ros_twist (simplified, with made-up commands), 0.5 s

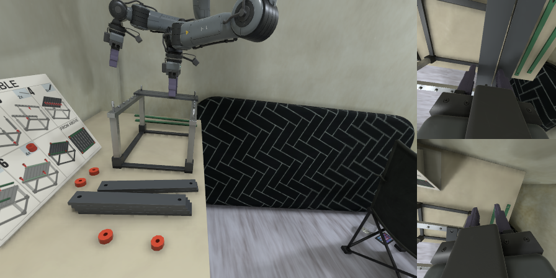R 373 -312 302, 20 -10 -98, -1 -100 10, 36. L 154 -108 220, 0 0 -100, -40 -92 0, 48. Base. Camera 393 688 381, -44 -80 -40, -89 44 12

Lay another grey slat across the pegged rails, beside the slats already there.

right_twist: {linear: {x: 0.000, y: 0.000, z: 0.000}, angular: {x: 0.00, y: 0.00, z: 0.00}}
right_gripper: {position: 0.036}
left_twist: {linear: {x: 0.043, y: 0.067, z: 0.027}, angular: {x: 0.00, y: 0.00, z: -0.63}}
left_gripper: {position: 0.054}
cmd_vel: {linear: {x: 0.000, y: 0.000}, angular: {z: 0.000}}
